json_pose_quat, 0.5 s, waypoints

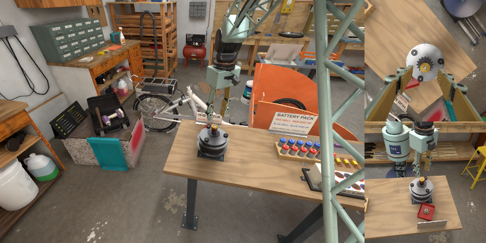R 760 326 262, 0 0 -100, -76 65 0, 70. Base. Camera 61 241 732, 74 29 -60, 36 -93 0
{"arm": {"position": [0.760, 0.326, 0.262], "rotation": [0.003, -0.417, 0.909, 0.000], "gripper": 0.070}, "base": [0.000, 0.000, 0.000]}

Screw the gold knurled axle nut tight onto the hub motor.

{"arm": {"position": [0.760, 0.326, 0.323], "rotation": [-0.001, -0.417, 0.909, 0.000]}}
